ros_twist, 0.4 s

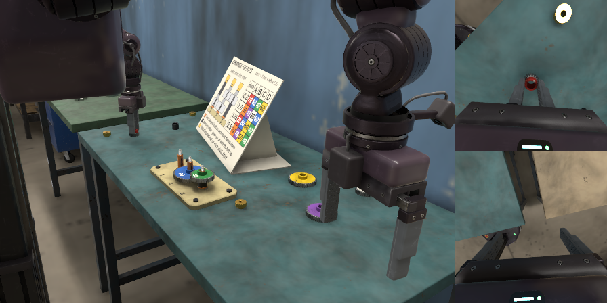R 331 -436 1091, 0 0 -100, 0 -100 0, 110. L 247 592 910, 0 0 -100, 53 85 0, 24. Base. Camera 31 -748 1362, 36 85 -38, 92 -39 0

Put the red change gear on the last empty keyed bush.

right_twist: {linear: {x: -0.002, y: -0.001, z: 0.000}, angular: {x: 0.00, y: 0.00, z: 0.00}}
right_gripper: {position: 0.110}
left_twist: {linear: {x: 0.026, y: -0.115, z: 0.187}, angular: {x: 0.00, y: -0.01, z: 0.45}}
left_gripper: {position: 0.000}
cmd_vel: {linear: {x: 0.000, y: 0.000}, angular: {z: 0.000}}
